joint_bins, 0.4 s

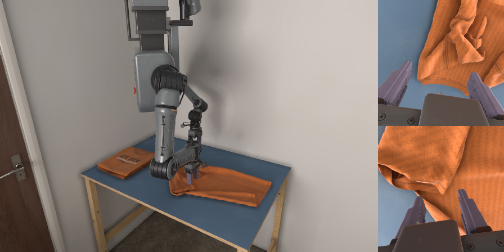R joints -12 18 -51 105 -21 -84 -60, 183 -34 72, 0 0 -100, 71 70 0, 54. L joints 51 54 -96 120 -66 -38 104, 263 233 152, 0 0 -100, -71 -70 0, 91. Torso joints 635. Base. Camera -96 -1247 892, 20 91 -37, 98 -22 -1

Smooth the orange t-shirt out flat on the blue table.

138 130 117 109 133 144 133 146 128 128 128 128 128 128 128 246 128 128 128 128
